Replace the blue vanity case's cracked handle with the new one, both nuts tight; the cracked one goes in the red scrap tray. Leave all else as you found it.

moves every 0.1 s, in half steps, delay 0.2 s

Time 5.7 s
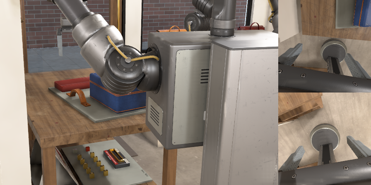C517 R551598598500600500596500528110e602489596 L448575601500600500596500528110e432498540

hold
B500500498
B501500492
B503500483
B504500474
L504500504 B505500466
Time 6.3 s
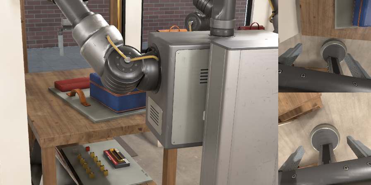C517 R552598598500600500596500527110e603489596 L449575602500600500596500527110e432498541

R504500502 B506500459
B507500452
B508500445
B509499439
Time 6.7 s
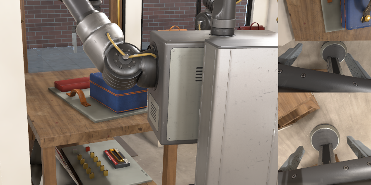C517 R562598601500600500599500516110e612489593 L460575616500600500599500516110e437498555

B510499433
L504500502 B511499429
B511499426
R501500499 B512499422
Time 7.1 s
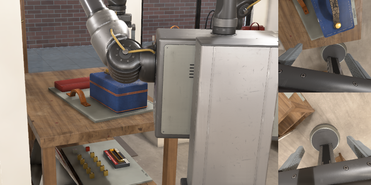C517 R578598602500600500600500500110e627489586 L480575634500600500600500499110e448498580

B512499419
R501500499 B512499417
B512499417
B513499418
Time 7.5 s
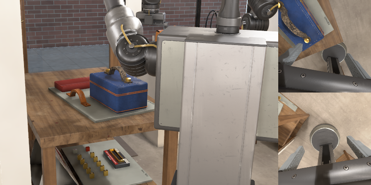C517 R603598599500600500596500473110e644489572 L517575656500600500596500473110e468498609

B513499419
B512499421
B511499424
B510499429
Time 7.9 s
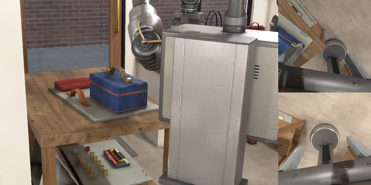C517 R625598590500600500587500450110e658489554 L556575666500600500587500450110e497498633

L499498499 B510499432
B510499437
B509499443
B507499450
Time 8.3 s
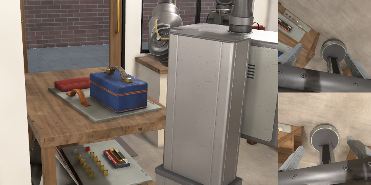C517 R641598578500600500574500433110e666489535 L590575667500600500574500433110e527498648

L497500500 B506499455
R497498500 L496498498 B505499464
B504500472
L496500501 B503500480
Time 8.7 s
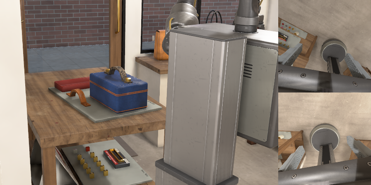C517 R651598568500600500563500423110e669489521 L614575664500600500563500422110e550498654

R499500501 B502500488
B501500496
B504500503
B509500508
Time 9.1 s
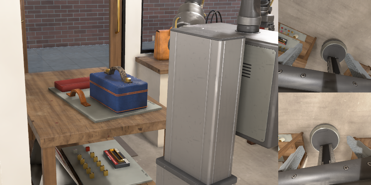C517 R654598564500600500559500419110e670489515 L622575662500600500559500419110e559498656

B514500514
R504502504 B519500519
B525500524
R500500503 L498502504 B530501529
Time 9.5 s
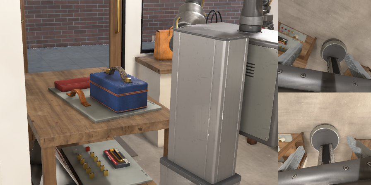C517 R656598569500600500561500421110e673489519 L622574666500600500561500421110e559498658

B535501535
B540501537
B545501540
R503502503 B549502545
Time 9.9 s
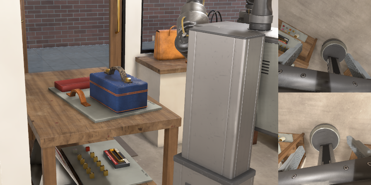C517 R663598585500600500568500427110e683489536 L619575679500600500568500426110e558498665

L501500501 B552502549
B556503551
B560503555
B564504557
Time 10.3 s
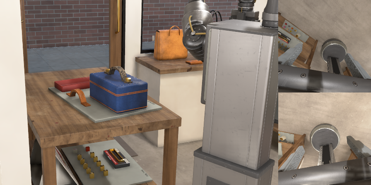C517 R671598612500600500577500436110e697489565 L615575699500600500577500436110e556498676

L500502503 B566504559
B568504560
B571504563
B572505564
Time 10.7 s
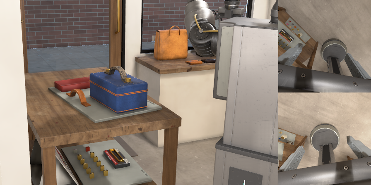C517 R675598648500600500587500451110e708489604 L605575723500600500587500451110e551498690

B573505565
R496500501 B574505564
B574505564
B574505565
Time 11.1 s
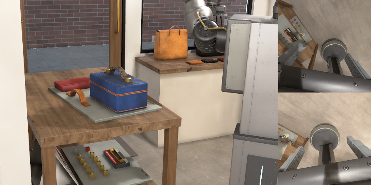C517 R673598683500600500594500467110e714489652 L590575745500600500594500467110e542498705

B573505564
B573505564
B572505562
B571505561
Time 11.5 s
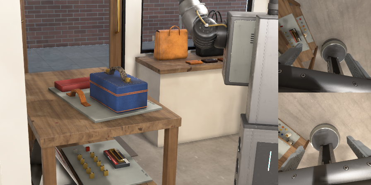C517 R663598723500600500599500487110e709489700 L570575767500600500599500486110e531498718

B568504559
B565504556
B562504554
B560504553
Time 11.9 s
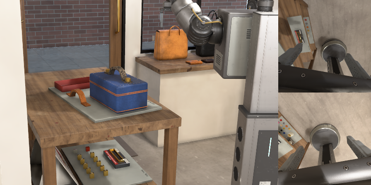C517 R646598758500600500600500506110e696489745 L546575784500600500600500506110e517498728

B556503548
B551503544
B547503541
B543502536
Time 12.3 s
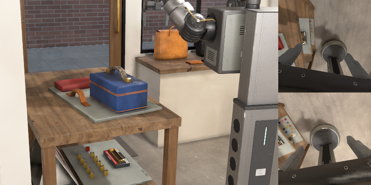C517 R626598786500600500598500522110e678489781 L524575795500600500598500522110e504498735

R502498496 L502498496 B539502531
B534502528
B529501523
R501498499 B524501516
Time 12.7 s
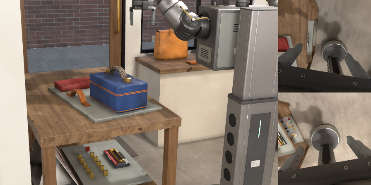C517 R609598803500600500594500534110e661489805 L506575800500600500594500534110e494498738

R504498499 L504498499 B518501512
B513501509
B507501505
B502501503
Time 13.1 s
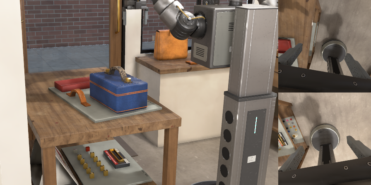C517 R599598813500600500592500540110e651489817 L496575803500600500592500540110e489498740

B501501506
L500498497 B501501512
B502501518
B502501524
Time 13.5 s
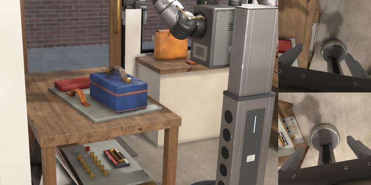C517 R598598814500600500591500541110e649489819 L495574802500600500591500541110e488498741

R497500500 B503501529
R499500499 B504501535
L500498497 B505501539
B505501543
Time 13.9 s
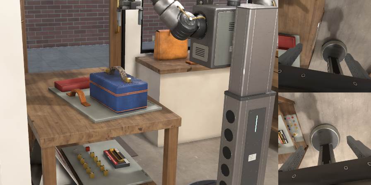C517 R589598813500600500588500548110e641489822 L488575794500600500588500548110e486498733

L499500499 B506501549
R499500499 B506501554
B507501559
B507501563
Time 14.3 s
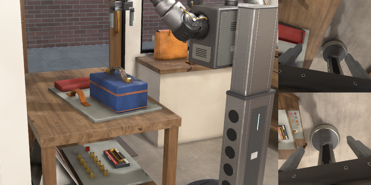C517 R575598811500600500580500560110e626489827 L477575777500600500580500560110e484498717

B507501566
B508501571
L501500499 B508501574
B509502577
